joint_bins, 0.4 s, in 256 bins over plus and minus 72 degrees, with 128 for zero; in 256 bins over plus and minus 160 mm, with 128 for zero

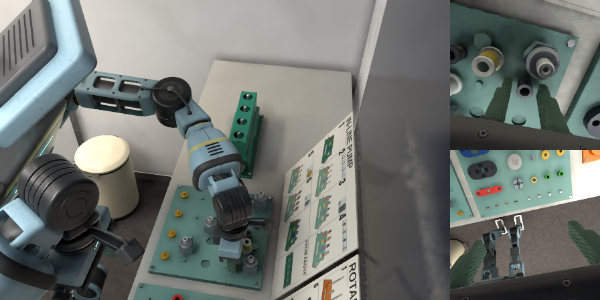R joints 151 52 -87 103 -61 114 -123, 423 -280 378, 0 0 -100, 0 -100 0, 110. L joints 116 5 -106 64 96 -75 58, 584 17 24, 1 0 -100, 0 -100 0, 33. Torso joints 403. Base. Camera 675 -589 982, -13 71 -69, 99 17 -1

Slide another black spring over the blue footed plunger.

128 128 128 128 128 128 128 255 128 128 128 128 128 128 128 1 128 128 128 128
